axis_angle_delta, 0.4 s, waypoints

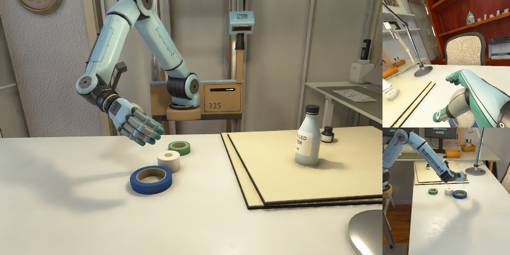R 808 -104 151, -4 82 -58, 97 17 17, 87, tips 15 -1 126, 21 100 126, 4 102 125, -12 103 121, -28 103 103. Camera 1497 8 401, -94 -3 -34, -2 100 -3

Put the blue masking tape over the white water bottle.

position: 2.3 -1.6 -5.8; rotation: 0.01 -0.04 1.00 11.9; gripper: 9.6; thumb: -0.2 -2.2 -0.9; index: 0.0 1.8 -0.8; middle: 0.0 1.6 -0.7; ring: 0.0 1.6 -0.6; little: 0.0 1.2 -0.8
